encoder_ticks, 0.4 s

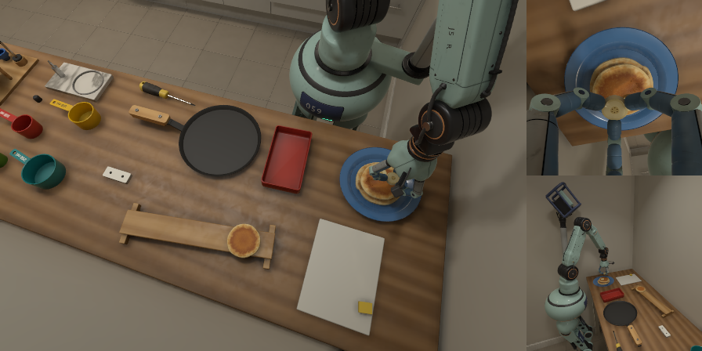R joints -42 18 125 -6 32 172, 287 262 92, 0 1 -100, -57 -82 -1, 27, tips 0 -21 133, 19 11 133, -19 11 133. Torso joints 312. Base. Camera 656 128 723, -33 -22 -92, -48 88 -4
1572,2256,3472,1982,2417,3999,27,0,-21,133,19,11,133,-19,11,133,312,0,0,2048

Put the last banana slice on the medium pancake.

1572,2293,3473,1970,2384,4013,23,0,-19,133,18,10,133,-17,10,133,312,0,0,2048
